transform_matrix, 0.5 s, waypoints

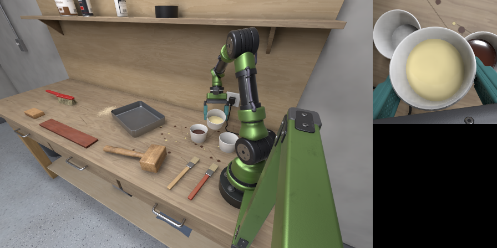R 201 -249 126, -17 37 -91, 90 43 0, 91. Camera 20 422 564, 38 -73 -57, -89 -46 0
matrix: -0.391 0.904 -0.174 0.201 0.826 0.428 0.367 -0.249 0.406 0.000 -0.914 0.126; gripper: 0.091

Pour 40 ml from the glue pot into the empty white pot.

matrix: -0.604 0.778 -0.173 0.159 0.749 0.629 0.211 -0.258 0.272 -0.002 -0.962 0.124; gripper: 0.088
